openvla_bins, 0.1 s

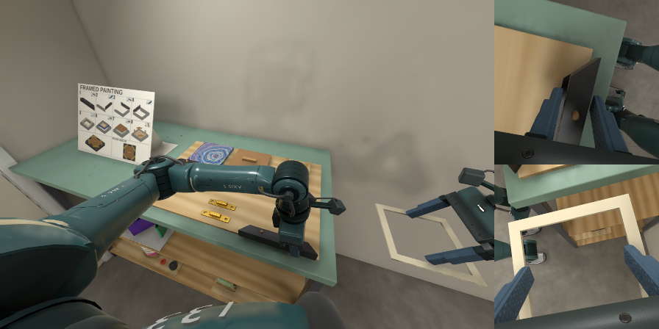R 394 155 389, -47 58 67, 33 -58 74, 105. L 122 200 436, 20 81 55, -33 58 -74, 33. Base. Camera 461, 0 -78 -62

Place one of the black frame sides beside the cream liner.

128 128 128 128 128 128 250 128 128 128 128 128 128 79 128 128 128
